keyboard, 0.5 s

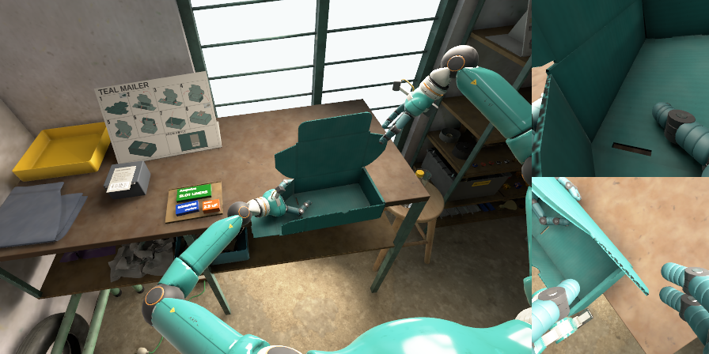R 315 521 651, -46 88 7, 47 17 87, 70, tips 0 -44 145, 12 43 147, -12 42 147. L 67 720 598, 82 28 50, 44 25 -86, 53, tips 0 36 145, 12 -35 147, -12 -34 146. Base. Camera 1562, -5 72 69, 100 7 0

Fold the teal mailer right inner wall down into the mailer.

R> a21 f39 w5 q1 j1 L> z4
